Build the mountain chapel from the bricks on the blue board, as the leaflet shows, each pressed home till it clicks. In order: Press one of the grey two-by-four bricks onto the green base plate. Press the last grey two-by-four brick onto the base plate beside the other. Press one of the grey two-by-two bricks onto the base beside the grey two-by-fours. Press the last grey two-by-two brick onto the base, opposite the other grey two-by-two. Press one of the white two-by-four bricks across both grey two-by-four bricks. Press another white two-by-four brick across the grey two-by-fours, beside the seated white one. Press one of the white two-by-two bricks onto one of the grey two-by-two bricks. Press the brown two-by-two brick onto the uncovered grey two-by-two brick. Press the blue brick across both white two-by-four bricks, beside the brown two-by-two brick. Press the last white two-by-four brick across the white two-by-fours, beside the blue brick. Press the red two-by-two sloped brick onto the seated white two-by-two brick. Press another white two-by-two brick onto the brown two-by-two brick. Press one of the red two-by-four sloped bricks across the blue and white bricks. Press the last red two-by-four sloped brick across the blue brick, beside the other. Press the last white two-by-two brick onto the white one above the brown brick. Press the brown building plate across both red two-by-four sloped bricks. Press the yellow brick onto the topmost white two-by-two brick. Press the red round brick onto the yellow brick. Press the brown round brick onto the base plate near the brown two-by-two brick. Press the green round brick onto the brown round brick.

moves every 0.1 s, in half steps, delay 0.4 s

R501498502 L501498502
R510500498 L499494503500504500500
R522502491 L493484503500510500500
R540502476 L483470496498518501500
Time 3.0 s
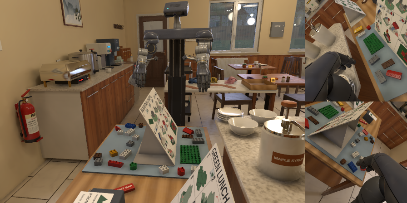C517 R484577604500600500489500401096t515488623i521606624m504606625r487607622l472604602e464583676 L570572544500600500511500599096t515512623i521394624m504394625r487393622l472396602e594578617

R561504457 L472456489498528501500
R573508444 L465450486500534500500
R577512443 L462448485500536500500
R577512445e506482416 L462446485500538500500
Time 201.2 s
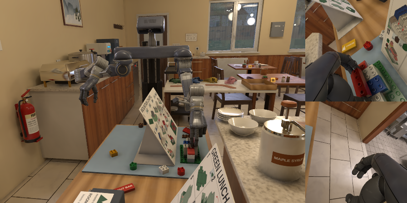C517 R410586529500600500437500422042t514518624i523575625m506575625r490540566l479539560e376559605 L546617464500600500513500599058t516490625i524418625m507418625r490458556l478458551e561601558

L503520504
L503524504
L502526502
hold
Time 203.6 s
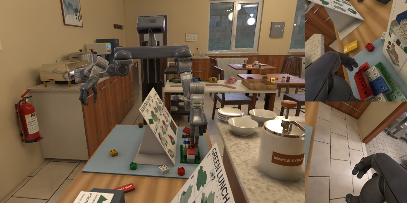C517 R410585529500600500437500422042t514518624i523575625m506575625r490540566l479539560e376559605 L546612465500600500513500599076t515499625i524407625m507408625r490459565l479461558e561599557

Lt500491500i500512500m500511500
Lt500490500i500506500m500506500
L502498502t500490500i500506500m500506500
Lt500497499i500503499m500503499
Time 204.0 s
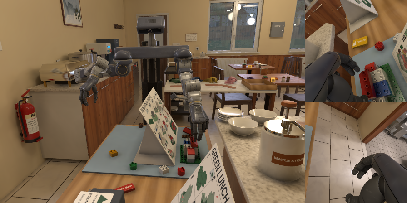C517 R410586529500600500437500422042t514518624i523575625m506575625r490540566l479539560e376559605 L548611465500600500488500599044t515484625i524425626m507426626r490459566l479461560e558599557

Lt501488496i499510498m499509497r500500498l500500498
Lt500497499i500502499m500502499r500501500l500500499
Lt501487497i499505499m500505498r500500498l500500499
Lt502482494i499507498m500507497r500500497l500499498
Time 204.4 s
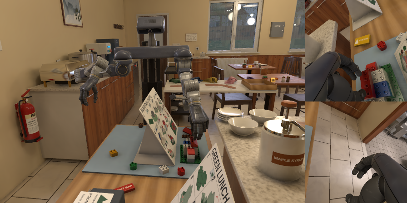C517 R410585529500600500437500422042t514518624i523575625m506575625r490540566l479539560e376559605 L548611465500600500487500599025t515474625i524434626m507434626r490459566l479461560e558599557

Lt500503501i500498501m500499501r500500501l500500501
Lt500499500i500501500m500500501r499500500l501500500
L502500502t498513505i501494502m500493503r500500502l500500502
L502508502r500500501l500500501
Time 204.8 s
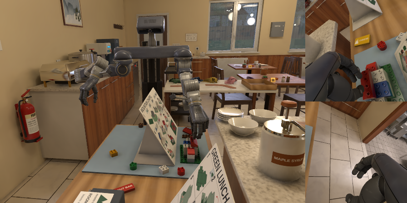C517 R410586529500600500437500422042t514518624i523575625m506575625r490540566l479539560e376559605 L548611465500600500487500599011t516466623i523439624m506440624r490460565l479461559e558599557

L503518504t499507502
L501526504
L500530502
L503540504
